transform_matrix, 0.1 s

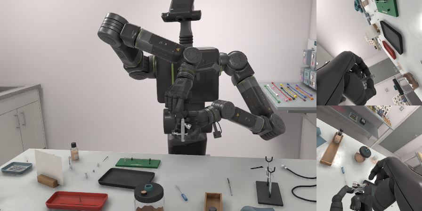R 440 -41 220, 6 -5 -100, 90 -42 7, 6, tips 17 32 107, 18 62 108, 6 43 74, -10 40 66, -21 39 59. L 446 -44 152, 91 -33 -24, 34 94 0, 0, tips 18 -35 106, 19 -55 108, 7 -45 63, -10 -43 56, -22 -42 51. Base. Camera 1378 -68 502, -97 -5 -24, -4 100 -4
right matrix: 0.425 0.903 0.060 0.440 0.905 -0.423 -0.046 -0.041 -0.016 0.074 -0.997 0.220; gripper: 0.006; thumb: 0.017 0.032 0.107; index: 0.018 0.062 0.108; middle: 0.006 0.043 0.074; ring: -0.010 0.040 0.066; little: -0.021 0.039 0.059
left matrix: -0.230 0.344 0.910 0.446 0.081 0.939 -0.334 -0.044 -0.970 -0.003 -0.244 0.152; gripper: 0.000; thumb: 0.018 -0.035 0.106; index: 0.019 -0.055 0.108; middle: 0.007 -0.045 0.063; ring: -0.010 -0.043 0.056; little: -0.022 -0.042 0.051
base: 0.000 0.000 0.000

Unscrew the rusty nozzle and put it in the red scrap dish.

right matrix: 0.424 0.904 0.060 0.440 0.905 -0.422 -0.045 -0.041 -0.015 0.073 -0.997 0.220; gripper: 0.000; thumb: 0.017 0.037 0.107; index: 0.018 0.057 0.108; little: -0.021 0.040 0.059
left matrix: -0.230 0.344 0.910 0.446 0.082 0.939 -0.334 -0.044 -0.970 -0.002 -0.244 0.152; thumb: 0.021 -0.056 0.094; index: 0.024 -0.034 0.090; ring: -0.010 -0.042 0.057
